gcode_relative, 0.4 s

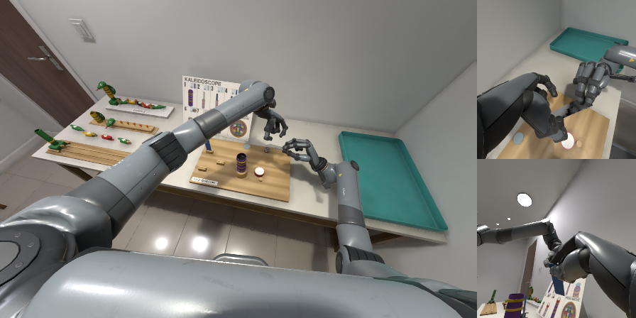R 544 -149 211, 11 99 -12, 44 6 89, 0, tips 17 41 123, 24 54 124, 6 53 124, -13 42 57. L 598 -106 212, -51 -15 -85, -66 70 27, 26, tips 17 -17 108, 27 -75 109, 6 -44 75, -13 -40 67. Base. Head 5 54. Camera 123 6 706, 58 5 -81, 9 -100 0

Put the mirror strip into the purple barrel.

T1 G91 G1 X-1.0 Y12.0 Z6.8 A0.1 B4.0 C-5.4 S0.0
T2 G91 G1 X16.6 Y84.1 Z25.6 A-7.9 B-1.9 C8.6 S26.0
